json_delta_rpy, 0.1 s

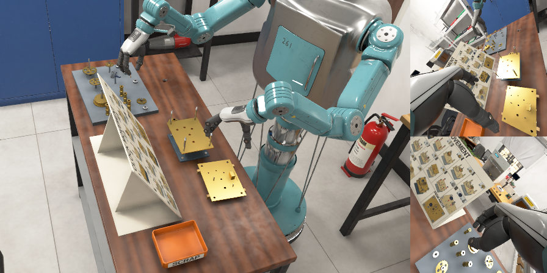R 557 -345 1051, 0 0 -100, 100 0 0, 24, tips 15 27 125, 24 67 125, 6 66 125. L 559 122 1089, 0 0 -100, -42 91 0, 96, tips 15 12 123, 21 -106 124, 4 -106 125. Base. Camera 1267 646 1892, -55 -48 -68, -73 67 12

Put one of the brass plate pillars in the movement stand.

{"right": {"position": {"x": -0.1, "y": 0.1, "z": -7.1}}, "left": {"position": {"x": 0.1, "y": -0.3, "z": -7.8}}}
